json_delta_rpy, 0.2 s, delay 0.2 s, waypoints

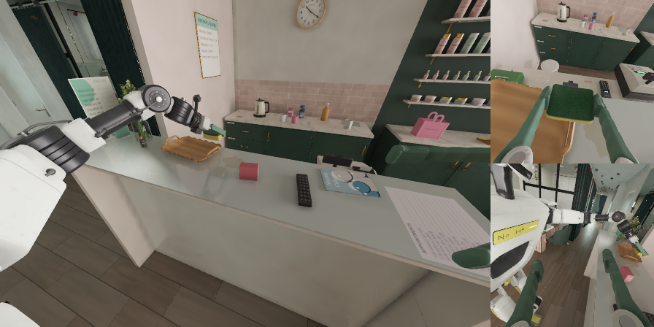R 390 -133 276, -26 94 -22, 89 32 33, 124. L 821 438 127, 81 -3 -59, -4 -100 0, 86. Camera 164 32 422, 79 29 -54, 35 -94 0

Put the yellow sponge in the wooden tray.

{"right": {"position": {"x": 0.1, "y": 0.0, "z": 0.1}}, "left": {"position": {"x": -14.6, "y": 87.4, "z": -24.9}, "rotation": {"roll": 0.0, "pitch": 0.0, "yaw": 0.3}}}
